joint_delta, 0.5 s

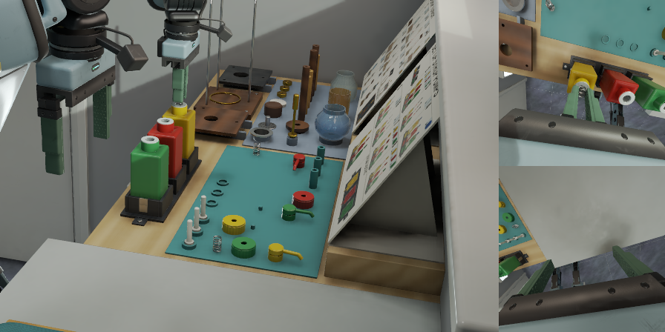R joints 139 53 -86 109 -70 106 -121, 443 -263 309, 0 0 -100, 0 -100 0, 110. L joints 138 79 -105 136 98 -92 63, 343 331 163, -1 0 -100, 10 -99 0, 14. Torso joints 406. Base. Camera 887 -1062 717, -24 87 -43, 95 30 6

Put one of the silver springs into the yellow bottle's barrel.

L488501495502486510500493 B500500500
